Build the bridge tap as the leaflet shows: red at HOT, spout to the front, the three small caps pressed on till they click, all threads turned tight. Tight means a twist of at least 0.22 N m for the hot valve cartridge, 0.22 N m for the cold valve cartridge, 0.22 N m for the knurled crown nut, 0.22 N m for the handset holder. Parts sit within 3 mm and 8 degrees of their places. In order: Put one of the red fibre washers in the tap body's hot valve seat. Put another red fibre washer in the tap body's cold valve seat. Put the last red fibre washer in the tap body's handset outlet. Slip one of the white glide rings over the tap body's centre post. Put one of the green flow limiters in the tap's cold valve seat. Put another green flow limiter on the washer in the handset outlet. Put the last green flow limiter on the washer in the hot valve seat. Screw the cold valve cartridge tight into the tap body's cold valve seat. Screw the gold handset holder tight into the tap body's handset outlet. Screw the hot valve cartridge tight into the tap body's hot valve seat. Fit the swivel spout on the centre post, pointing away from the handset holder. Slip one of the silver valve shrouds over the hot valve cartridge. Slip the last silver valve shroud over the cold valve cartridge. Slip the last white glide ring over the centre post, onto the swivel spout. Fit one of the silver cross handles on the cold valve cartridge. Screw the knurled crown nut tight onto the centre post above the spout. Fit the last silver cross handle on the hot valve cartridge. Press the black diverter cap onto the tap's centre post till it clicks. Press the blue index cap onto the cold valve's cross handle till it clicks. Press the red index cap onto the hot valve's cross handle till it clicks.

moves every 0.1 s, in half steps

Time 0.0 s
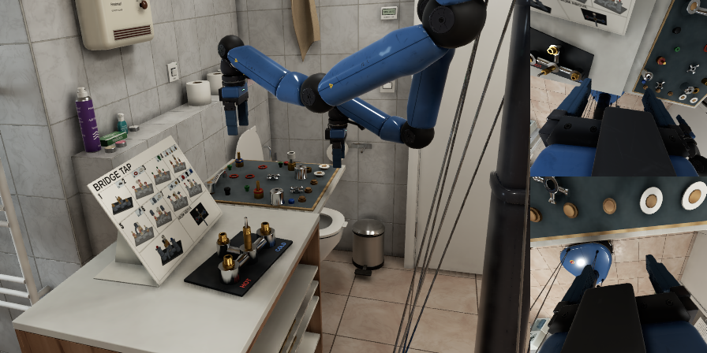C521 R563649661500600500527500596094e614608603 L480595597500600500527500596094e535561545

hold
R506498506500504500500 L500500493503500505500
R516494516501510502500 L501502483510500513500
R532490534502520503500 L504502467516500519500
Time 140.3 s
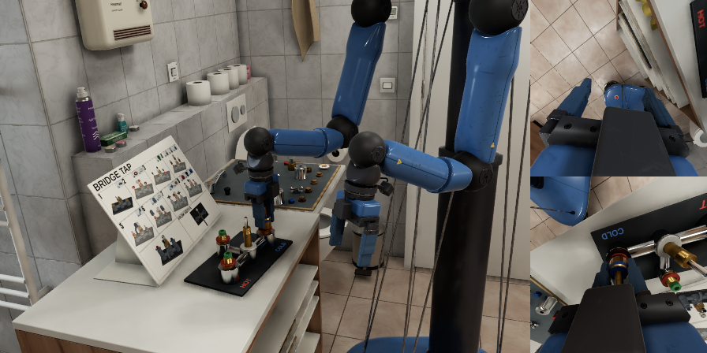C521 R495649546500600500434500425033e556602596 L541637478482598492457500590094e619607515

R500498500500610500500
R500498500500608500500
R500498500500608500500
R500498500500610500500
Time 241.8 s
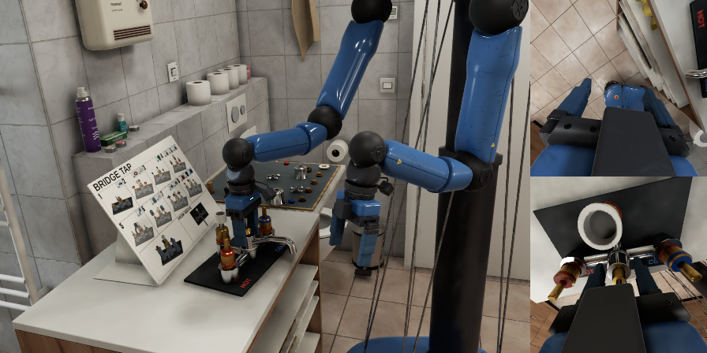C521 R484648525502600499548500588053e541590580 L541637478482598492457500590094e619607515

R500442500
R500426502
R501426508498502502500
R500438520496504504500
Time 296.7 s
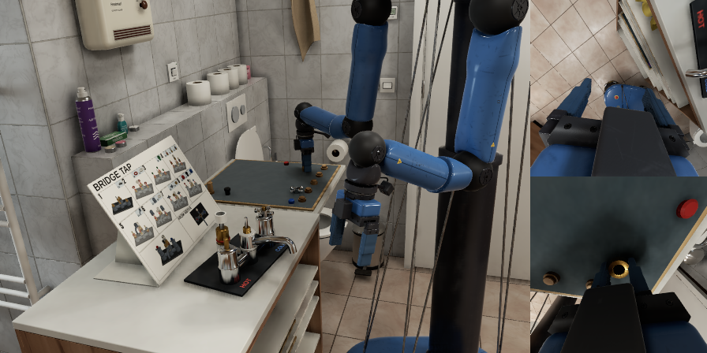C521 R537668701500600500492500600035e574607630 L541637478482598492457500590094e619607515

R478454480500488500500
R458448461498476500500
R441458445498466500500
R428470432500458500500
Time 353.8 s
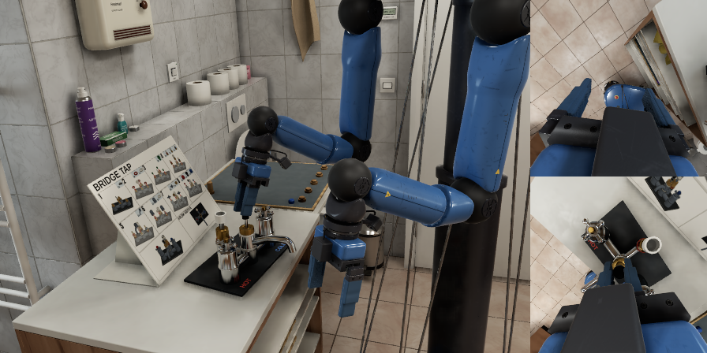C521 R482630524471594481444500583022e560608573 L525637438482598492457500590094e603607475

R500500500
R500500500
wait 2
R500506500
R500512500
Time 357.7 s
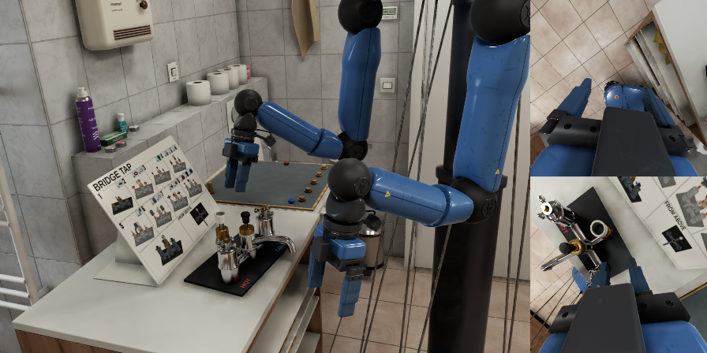C521 R476625555477595480433500575036e559608575 L525637438482598492457500590094e603607475

R491522599504488500500
R495522601506488501500
R499522602507488505500
R503522604507488509500
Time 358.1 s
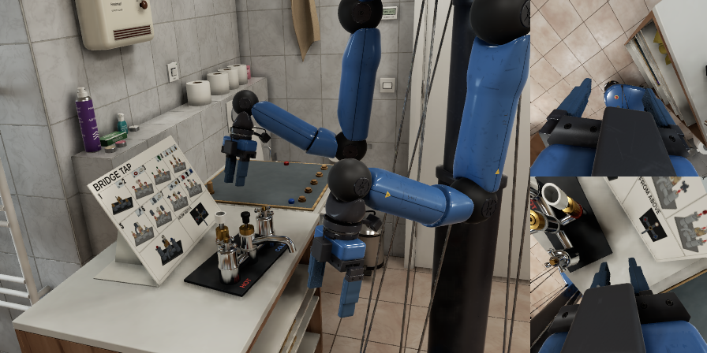C521 R474630578478595480427497568036e559608577 L525637438482598492457500590094e603607475

R513522601508486505500
R521524599510486501500
R531524596510488497500
R540524593510488497500
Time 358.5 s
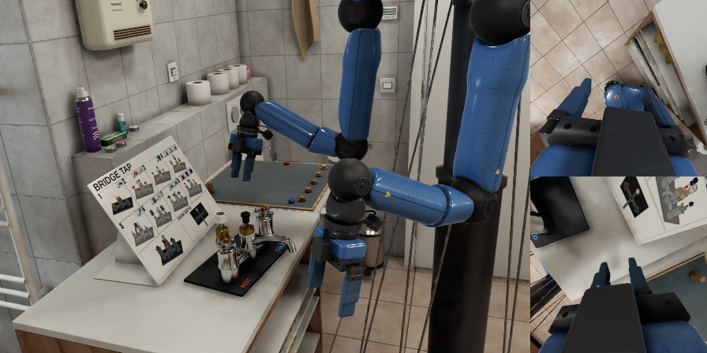C521 R479635599478596483420492560036e560608579 L525637438482598492457500590094e603607475

R552524590510488499500
R562522583512488501500
R573522572512490501500
R582520563512490499500
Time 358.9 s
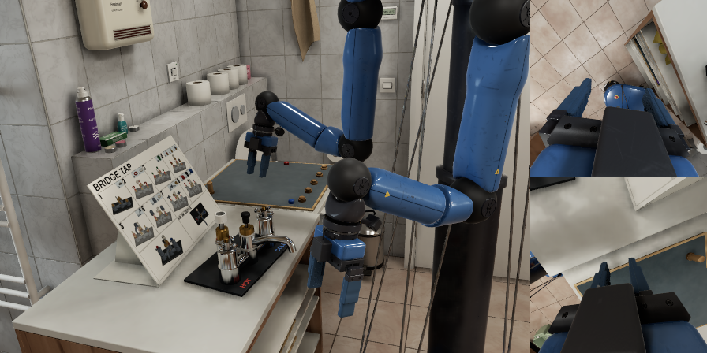C521 R492640618478597488415488552036e564608578 L524637438482598492457500590094e603607475

R589518552512490497500
R592518542509492493500
R585522533503494490500
R572528524497494486500
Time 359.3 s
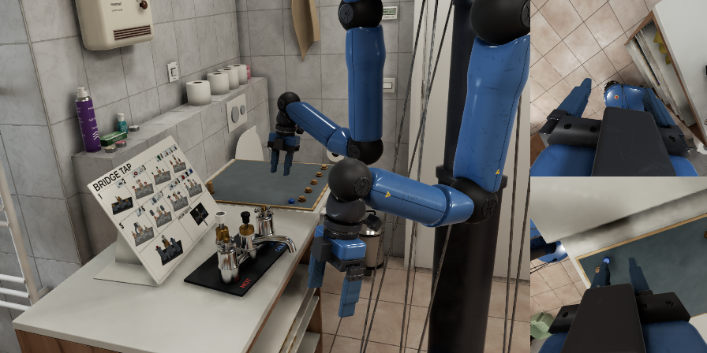C521 R511644627483598491412488545036e569608572 L525637438482598492457500590094e603607475

R551532512491496485500
R526528502489498485500
R510516499493498491500
hold
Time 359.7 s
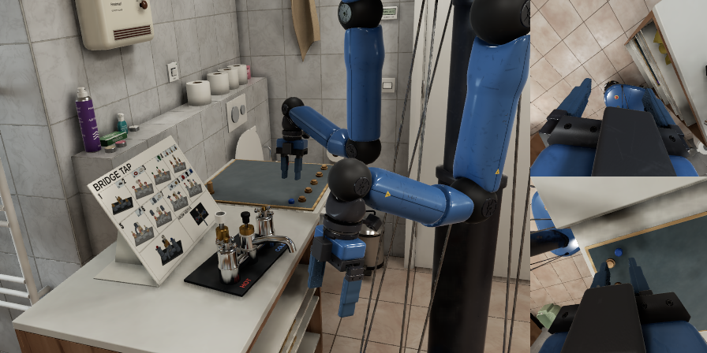C521 R518649629492598484410499544036e568608574 L525637438482598492457500590094e603607475

hold
hold
R500516496500498500500
R497534494500494500500
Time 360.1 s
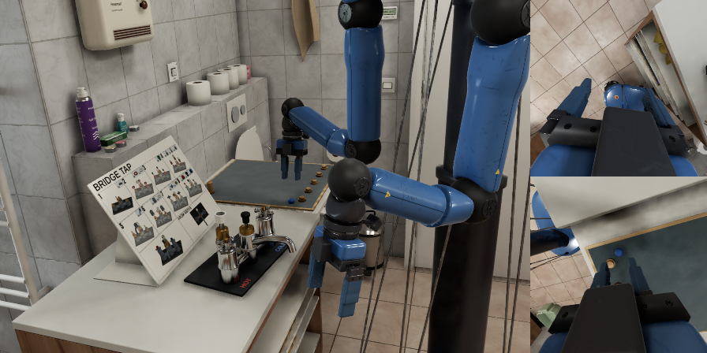C521 R518651628492598484410500543036e568608573 L525637438482598492457500590094e603607475

R495558490500490500500
R495576486500488500500
R495568488500492500500
R497548492502496500500
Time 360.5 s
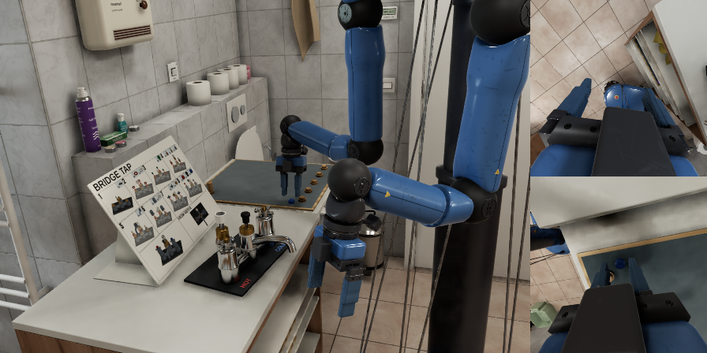C521 R517665626494598483407500536036e569608572 L525637438482598492457500590094e603607475

R499532494
R500522496
R500510498
hold
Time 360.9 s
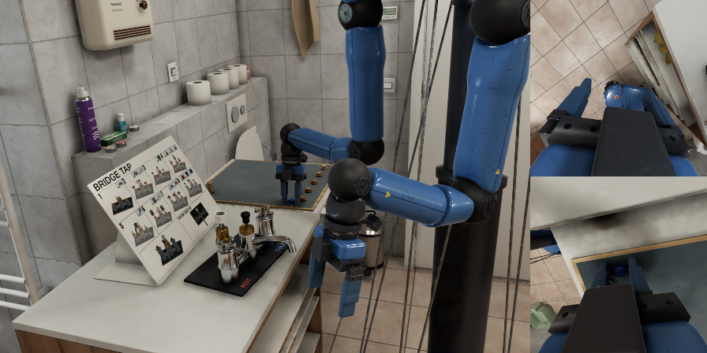C521 R517670625494599484407500536036e569608571 L525637438482598492457500590094e603607475

hold
R498498500500500500476
hold
R500500500
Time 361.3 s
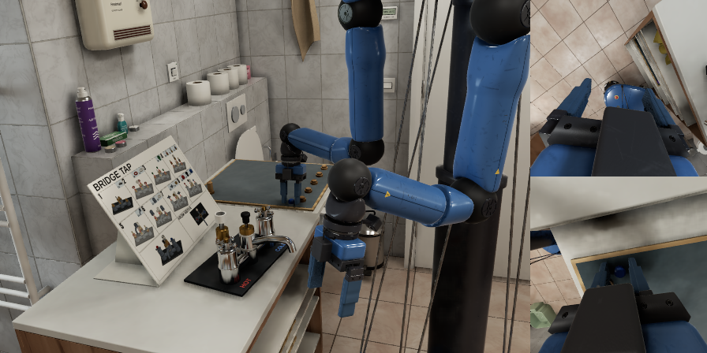C521 R517670625494599484407500536031e569608571 L525637438482598492457500590094e603607475

hold
hold
hold
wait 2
R500486500500500500490
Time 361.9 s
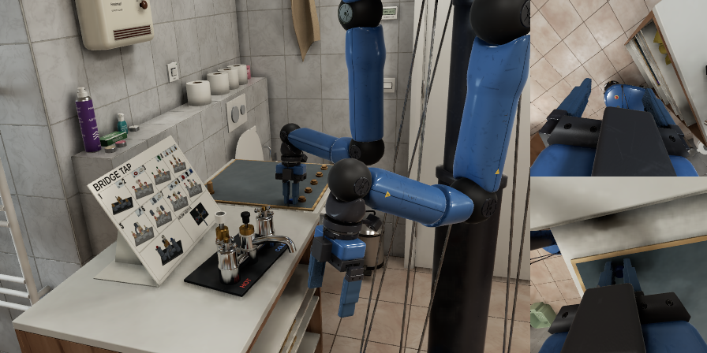C521 R517670625494599484407500536020e569608571 L525637438482598492457500590094e603607475

R496468498
R477454492500504500500
R452446482498508500500
R427452474498512500500
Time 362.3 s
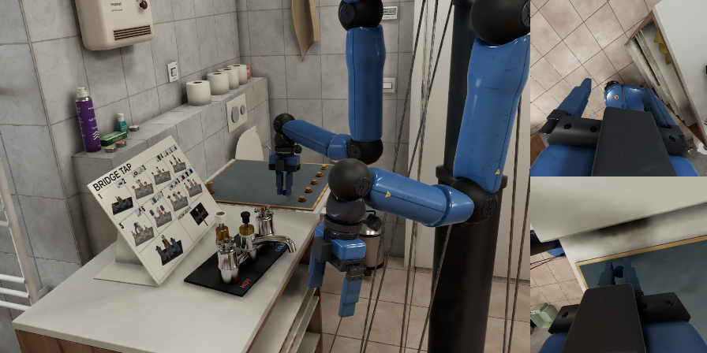C521 R509659622493599485408500540020e569608573 L525637438482598492457500590094e603607475

R413464466498516500500
R410470458500518500500
R413470451500518500500
R421466443498520502500
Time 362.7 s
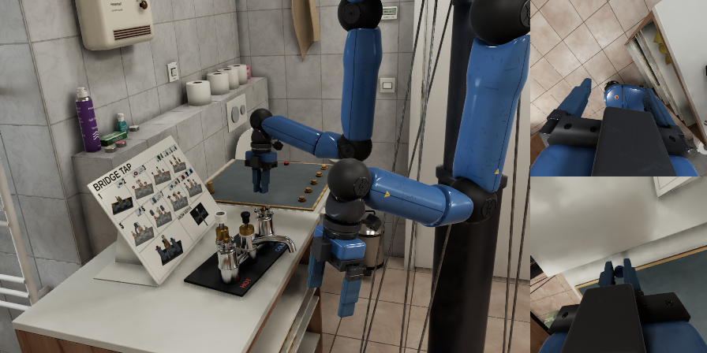C521 R490652613492599486414500552020e563608578 L524637438482598491457500590094e603607475

R430464434498524502500
R443462425498526502500
R456460416498526500500
R474460410500524500500
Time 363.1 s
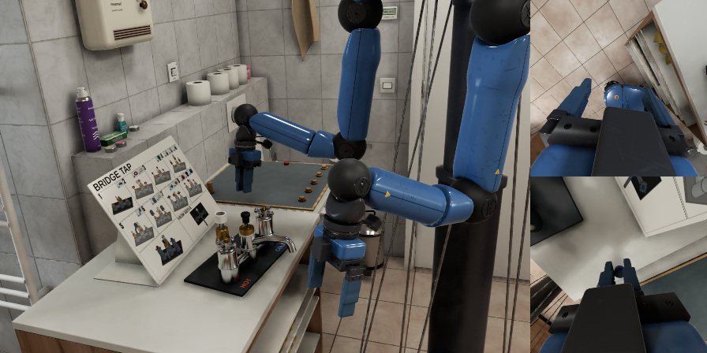C521 R478644595489599488426500567020e558608579 L525637438482598491457500590094e603607475

R488460407500524500500
R501460403498524502500
R514462404496524504500
R524464406497524508500
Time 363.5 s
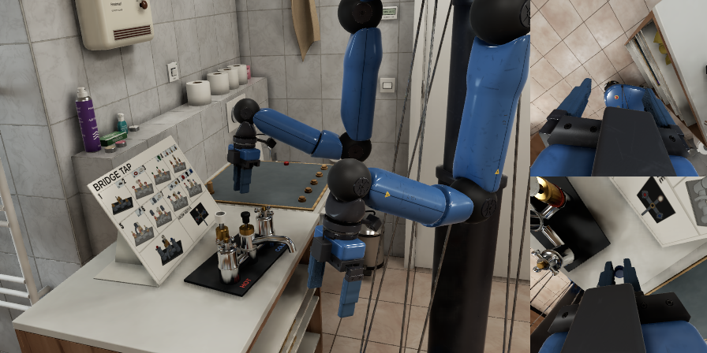C521 R479635574484598490439498579020e562608577 L524637438482598492457500590094e603607475

R530466407495522512500
R536468408495520510500
R542470412494520503500
R543478418494518499500
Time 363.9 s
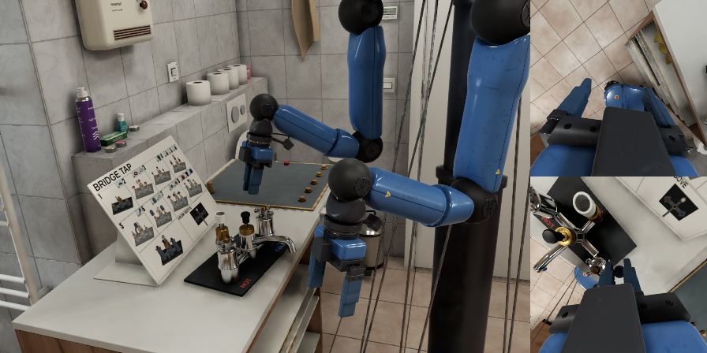C521 R488628555477597491453497588020e569608577 L525637438482598492457500590094e603607475

R540490426496516496500
R528506449499512490500
R518516476503506486500
R509514491503502488500
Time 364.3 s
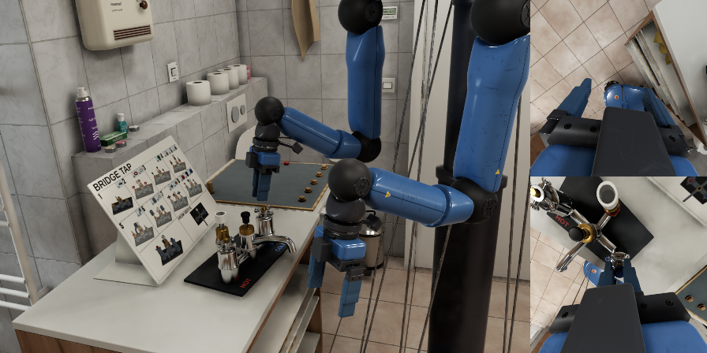C521 R493630545484598493459500591020e569608578 L525637438482598492457500590094e603607475

R502504498502500496500
hold
hold
hold
hold
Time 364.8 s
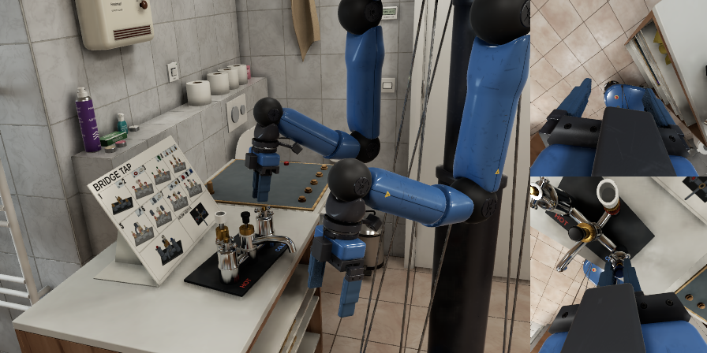C521 R493630545484599493459500591020e568608577 L525637438482598492457500590094e603607475

hold
R500512500
R500522500
R502522500
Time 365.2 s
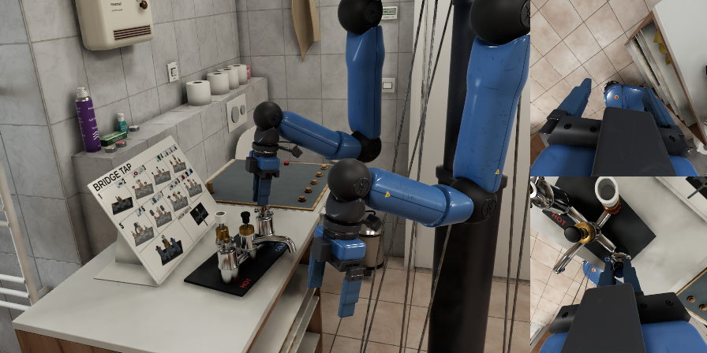C521 R493633545484599493459500591020e569608578 L525637438482598492457500590094e603607475

R502516500
R500512500
R500508500
R500506500
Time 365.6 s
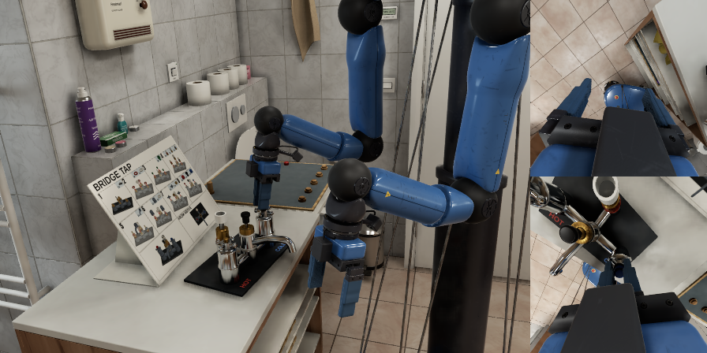C521 R493636545484599493459500591020e570608578 L525637438482598492457500590094e603607475

R500504500
R500502500
hold
hold
R500506500
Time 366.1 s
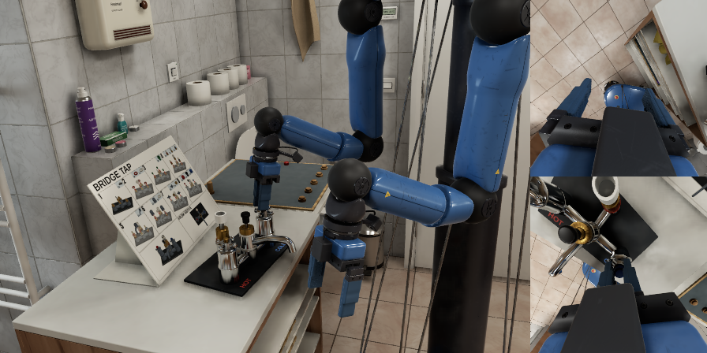C521 R493636545484599493459500591020e570608578 L525637438482598492457500590094e603607475

R500512500
R500514500
R500516500
R500518500
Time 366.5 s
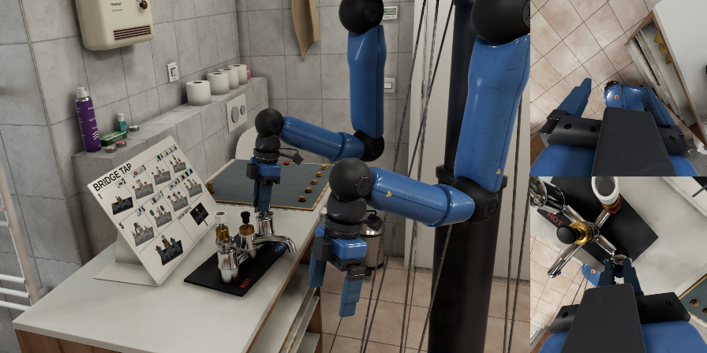C521 R493637545483598493459499591020e571608578 L525636438482598492457500590094e603607475

hold
hold
R500512500
R500506500
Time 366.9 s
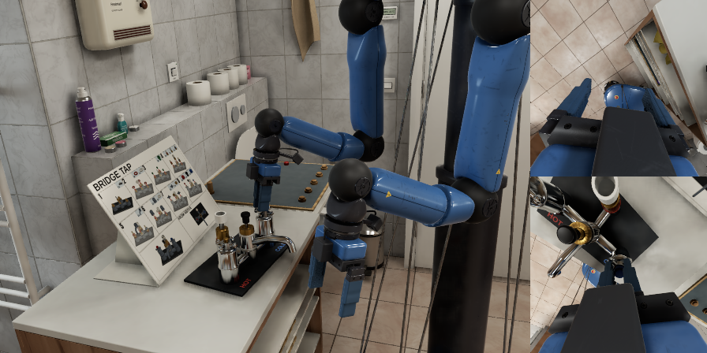C521 R493637545484598493459499591020e571608578 L525637438482598492457500590094e603607475

R500500500
R500496500
R502494500
hold
hold
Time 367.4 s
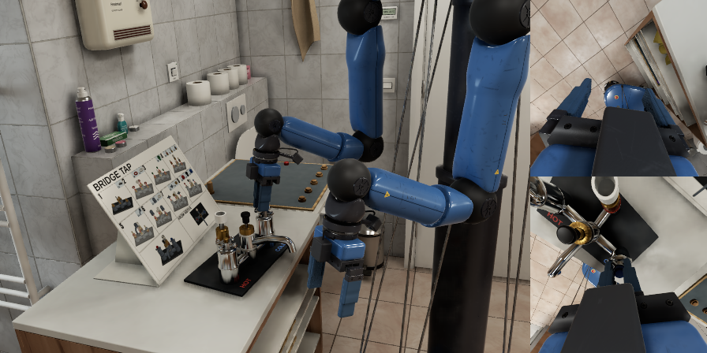C521 R493637545484599493459500591020e571608579 L524637438482598492457500590094e603607475

R500498500500500500513
R500500500
hold
hold
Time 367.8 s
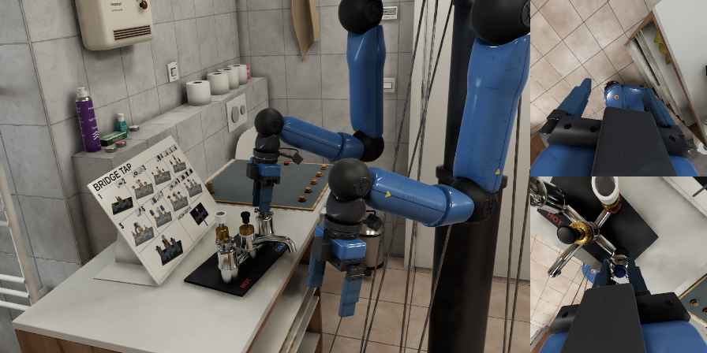C521 R493637545484598493459499591033e571608578 L525636438482598492457500590094e603607475

hold
hold
hold
hold
R500486502498500504500
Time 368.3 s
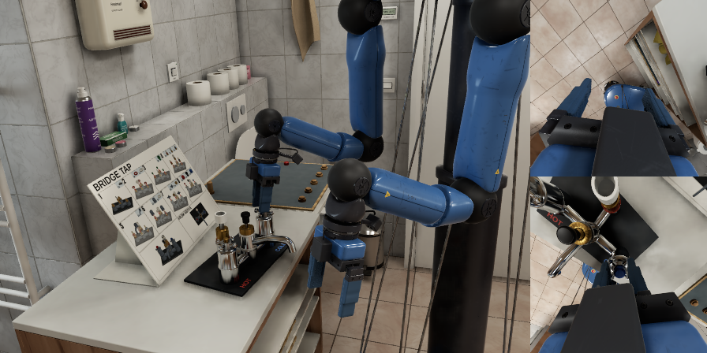C521 R493637545484599493459500591033e571608578 L525637438482598492457500590094e603607475

R495472508495502508500
R483466532495508510500
R469470559497514510503
R461482582499518506500
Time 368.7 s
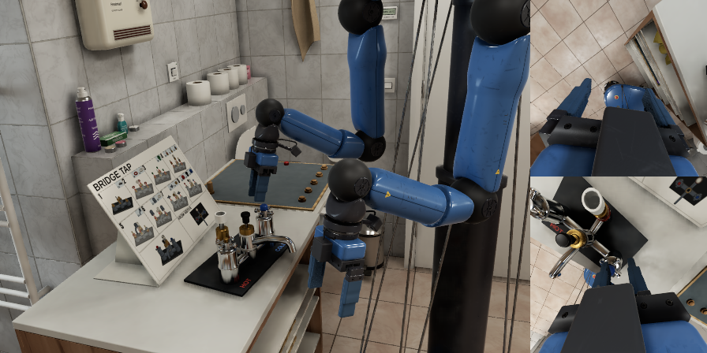C521 R489631552477597491464500593033e572608578 L525637438482598492457500590094e603607475

R456494592500522502500
R460502598504524496500
R467504601503524492500
R473504605501526492500
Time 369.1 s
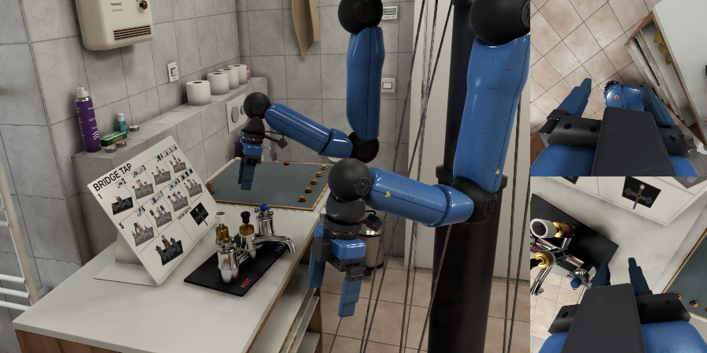C521 R481630573478597495481500598036e566608576 L525637438482598492457500590094e603607475

R477504604502528496500
R483504606502528500500
R489504607502528502500
R493504607502530502500
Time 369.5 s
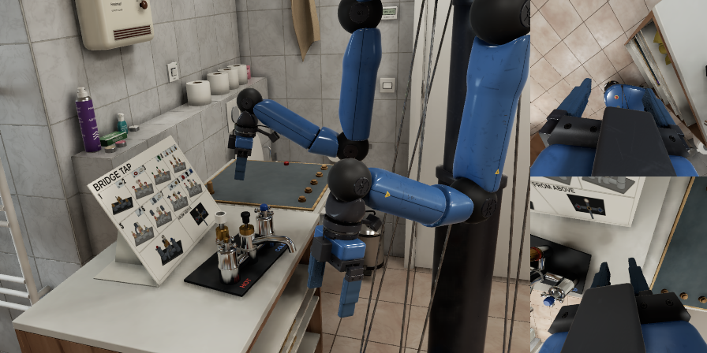C521 R477631596479598500502501600036e559608578 L525637438482598492457500590094e603607475

R497504607502530504500
R504504608502530504500
R510504608502530502500
R516504607502532502500
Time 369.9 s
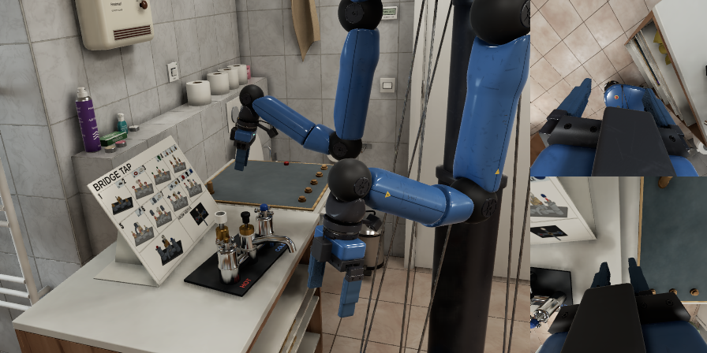C521 R478632620477597505524500597036e555607582 L525637438482598492457500590094e603607475

R519504607502532504500
R525504604502532504500
R529504604502532502500
R533504603502532502500
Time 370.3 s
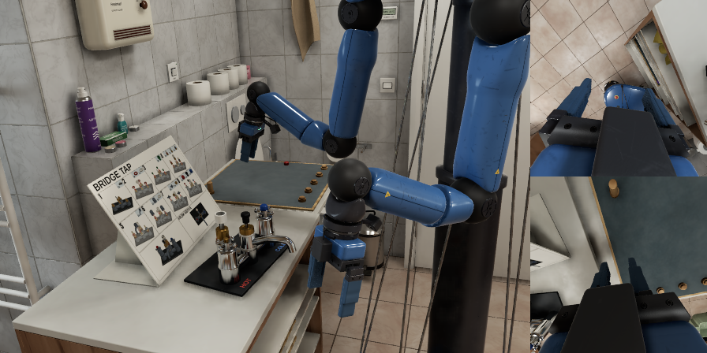C521 R483633643477597511546501589036e553606588 L525637438482598492457500590094e603607475

R535504603504532504500
R539506601504532502500
R543504599502532502500
R545504596502530502500
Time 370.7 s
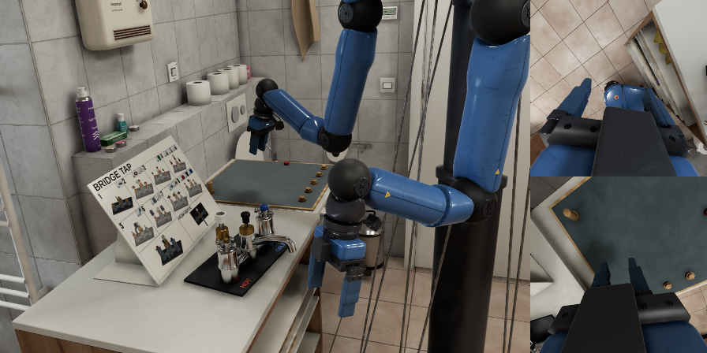C521 R491634665479596518566501575036e551605595 L525637438482598492457500590094e603607475

R549504596504530502500
R551504596504532502500
R551504596504532502500
R551504596504530502500
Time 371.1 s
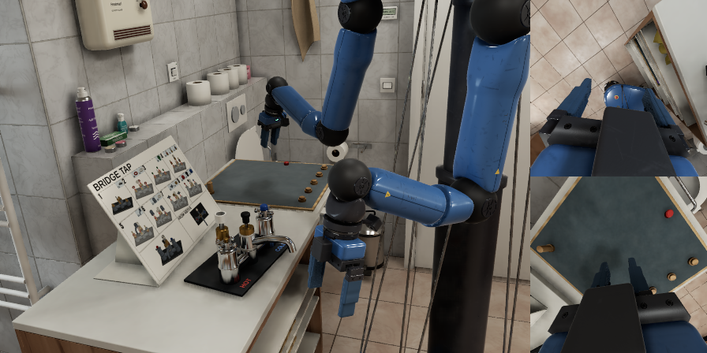C521 R502635686482595525582500558036e550602605 L525637438482598492457500590094e603607475

R550504594504530502500
R550504594504532500500
R550506594504532500500
R548512590504528502500
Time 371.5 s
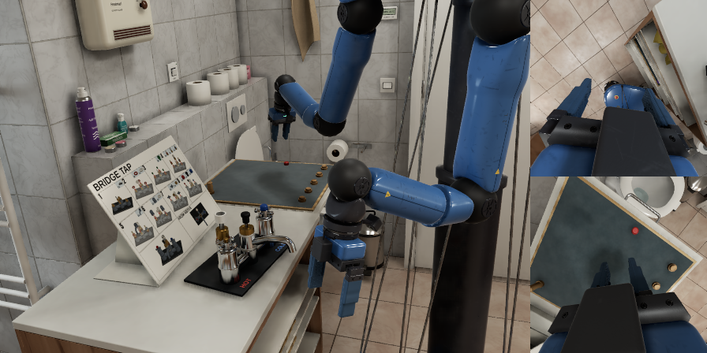C521 R513636707488594530593500537036e550597616 L525637438482598492457500590094e603607475

R541518581502524502500
R525522556502518500500
R511522531
R503514512502502500500
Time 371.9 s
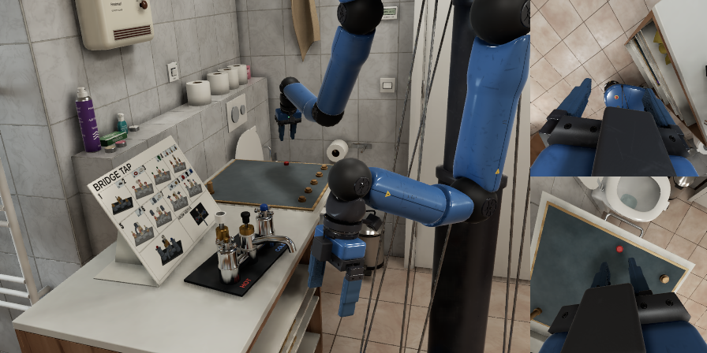C521 R520641720491594533597500525036e550592625 L525636438482598492457500590094e603607475

R498502502
hold
hold
R500502500
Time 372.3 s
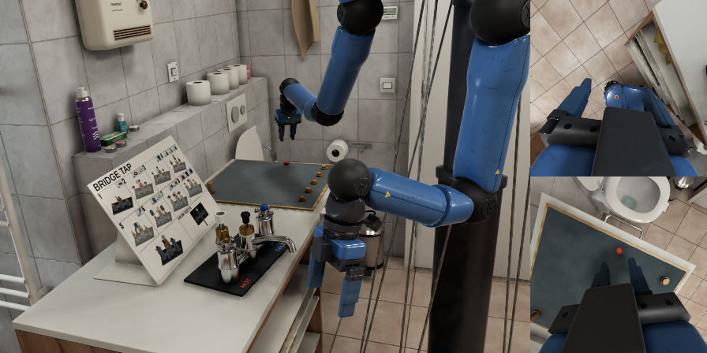C521 R520641720491594533597500525036e550592625 L525637438482598492457500590094e603607475

R500510502e500510500 L500510500e500510500
R500524500e500526500 L500526500e500526500
R500534500e500536500 L500534500e500536500
R500532500e500534500 L500532500e500534500
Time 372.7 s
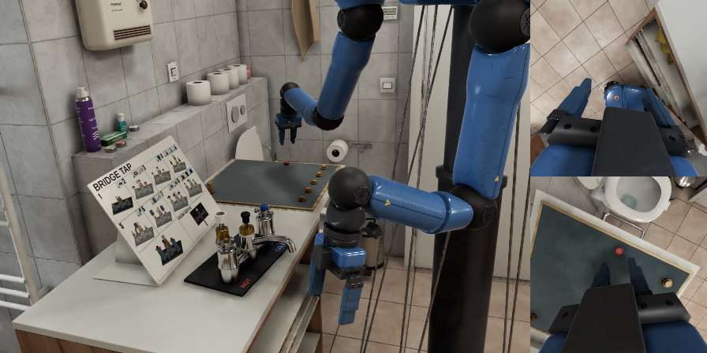C521 R520646720491594533597500525036e550597625 L525642438482598492457500590094e603612475

R500520500e500522500 L500520500e500522500
hold
hold
hold
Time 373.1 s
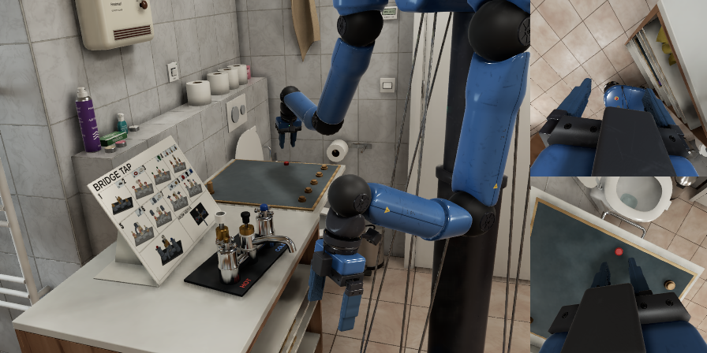C521 R520649720491594533597500525036e550599625 L525644438482598492457500590094e603615475

hold
hold
R498514504
R497532510
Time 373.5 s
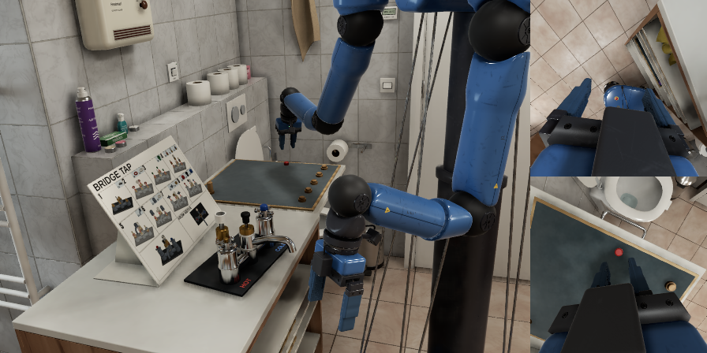C521 R519651721491594533597500525036e549599625 L525644438482598492457500590094e603615475

R494558521
R493576529
R494568525
R496550518
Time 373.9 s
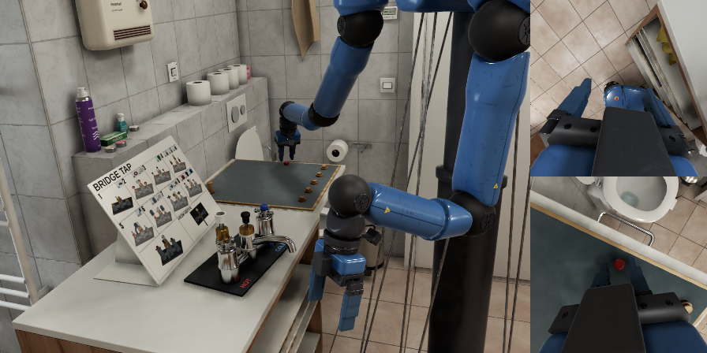C521 R518666726491594533597500525036e548594632 L525644438482598492457500590094e603615475

R497532512
R499520506
R500508502
hold
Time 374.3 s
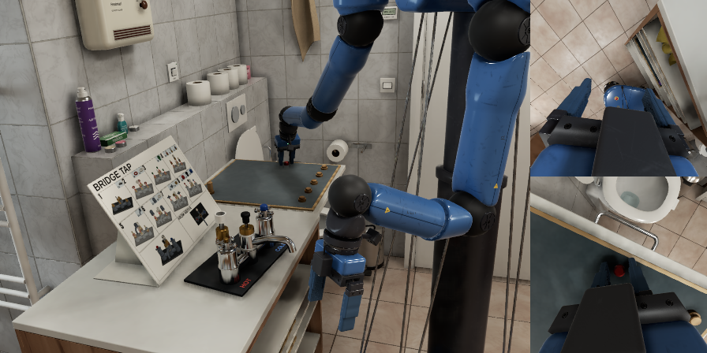C521 R518669727491594533597500525036e546591635 L525644438482598492457500590094e603615475

hold
R500502500500500500477
hold
hold
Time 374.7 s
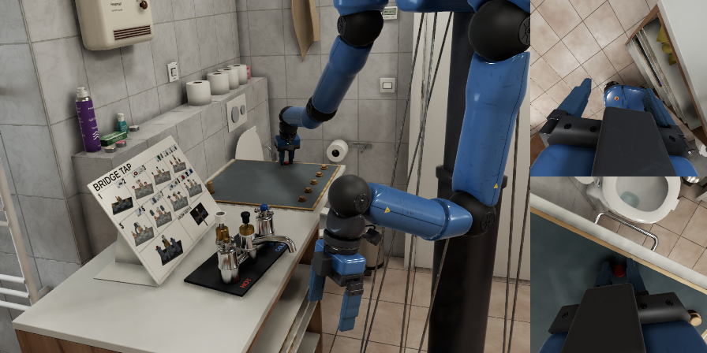C521 R518670727492594533597500525022e546591635 L525644438482598492457500590094e603615475

hold
hold
hold
hold
R500500500500500500490
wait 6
R500484500
